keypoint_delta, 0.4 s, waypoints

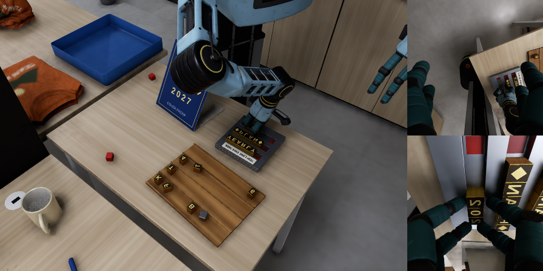R 164 793 754, -20 97 17, -63 0 -77, 25, tips 19 -20 131, 19 21 131, -19 10 127, -19 -13 128. L 442 475 581, 0 100 0, -88 0 -48, 112, tips 19 66 131, 19 -66 131, -19 -66 131, -19 66 131. Base. Camera 836, 0 75 67, 100 0 0

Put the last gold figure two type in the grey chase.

R500486499502500504496500497t500500500i500503500m500502501r500500500 L500500500 B500500500
